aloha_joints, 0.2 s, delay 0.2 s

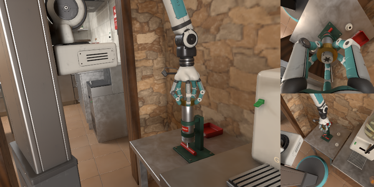R joints 24 39 121 0 20 9, 453 -174 972, 0 0 -100, 84 -55 0, 54, tips 0 -35 146, 34 -10 146, 21 27 145, -19 29 146, -33 -11 146. Torso joints 872. Base. Camera -219 -647 1224, 64 73 -25, 74 -67 -8
[0.419, 0.673, 2.116, -0.006, 0.348, 0.165, 0.34, 0.000, -0.035, 0.146, 0.034, -0.010, 0.146, 0.021, 0.027, 0.145, -0.019, 0.029, 0.146, -0.033, -0.011, 0.146, 0.872, 0.000, 0.000, 0.000]

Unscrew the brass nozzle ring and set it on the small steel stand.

[0.425, 0.669, 2.119, 0.015, 0.355, -0.696, 0.24, 0.000, -0.026, 0.143, 0.022, -0.008, 0.141, 0.013, 0.019, 0.141, -0.015, 0.017, 0.142, -0.021, -0.007, 0.141, 0.872, 0.000, 0.000, 0.000]
